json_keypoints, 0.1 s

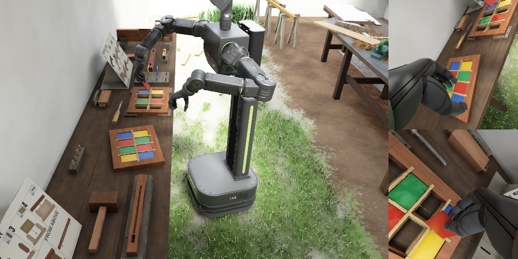R 476 -276 118, -48 7 -87, 83 -28 -48, 0, tips 13 33 104, 17 46 105, 4 45 105, -10 43 102, -23 42 92. L 398 357 267, 0 0 -100, -70 72 0, 39, tips 13 -14 105, 17 -65 106, 3 -65 105, -11 -66 102, -23 -68 92. Base. Camera 747 1710 1076, -25 -79 -55, -96 28 2
{"right": {"points": [534.4, -284.1, 222.8, 468.2, -273.1, 122.9, 484.8, -278.8, 113.2], "thumb": [12.8, 32.8, 104.5], "index": [17.5, 45.8, 105.4], "middle": [3.8, 44.9, 105.3], "ring": [-10.2, 43.3, 101.8], "little": [-22.9, 41.9, 92.2]}, "left": {"points": [397.8, 357.2, 387.2, 377.2, 378.2, 267.1, 418.5, 335.7, 267.2], "thumb": [12.9, -13.6, 104.8], "index": [17.4, -65.5, 105.7], "middle": [3.4, -65.4, 105.5], "ring": [-10.5, -65.8, 102.0], "little": [-22.7, -67.8, 92.1]}, "base": [0.0, 0.0, 0.000]}

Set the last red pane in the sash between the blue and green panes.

{"right": {"points": [561.0, -256.6, 205.0, 490.1, -244.1, 108.5, 506.1, -249.8, 98.1], "thumb": [12.1, 41.9, 101.5], "index": [16.9, 40.5, 103.4], "middle": [3.9, 42.9, 104.5], "ring": [-10.0, 42.0, 101.4]}, "left": {"points": [397.6, 358.0, 387.2, 377.0, 378.9, 267.1, 418.4, 336.3, 267.3], "thumb": [13.0, -13.5, 104.8], "middle": [3.5, -65.2, 105.4], "ring": [-10.5, -65.7, 102.0], "little": [-22.6, -68.0, 92.1]}}
